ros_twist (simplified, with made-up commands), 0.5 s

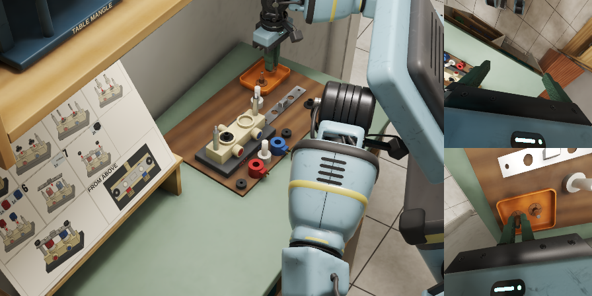R 555 -496 54, -1 0 -100, 41 91 -1, 13. L 331 155 301, 0 0 -100, 0 100 0, 110. Base. Camera 320 846 1110, 19 -68 -71, -97 -26 -1

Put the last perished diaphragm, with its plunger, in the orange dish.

right_twist: {linear: {x: -0.001, y: -0.007, z: -0.038}, angular: {x: 0.00, y: 0.00, z: 0.00}}
right_gripper: {position: 0.010}
left_twist: {linear: {x: 0.000, y: 0.000, z: 0.000}, angular: {x: 0.00, y: 0.00, z: 0.00}}
left_gripper: {position: 0.110}
cmd_vel: {linear: {x: 0.000, y: 0.000}, angular: {z: 0.000}}
